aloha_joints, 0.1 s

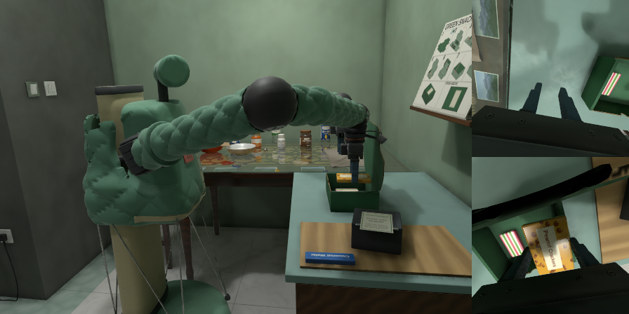R joints 112 32 -109 102 106 -79 70, 767 -69 119, 0 0 -100, -7 -100 0, 74. L joints 111 51 -106 107 103 -86 54, 755 257 137, 0 -1 -100, 0 -100 1, 34. Torso joints 460. Base. Camera 601 -1214 463, -21 95 -23, 98 20 -6
[1.943, 0.884, -1.857, 1.860, 1.793, -1.499, 0.936, 0.31, 1.952, 0.565, -1.907, 1.783, 1.851, -1.382, 1.213, 0.68, 0.460, 0.000, 0.000, 0.000]

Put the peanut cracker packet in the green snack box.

[1.943, 0.883, -1.857, 1.861, 1.792, -1.499, 0.938, 0.31, 1.936, 0.518, -1.891, 1.761, 1.850, -1.383, 1.163, 0.64, 0.460, 0.000, 0.000, -0.001]
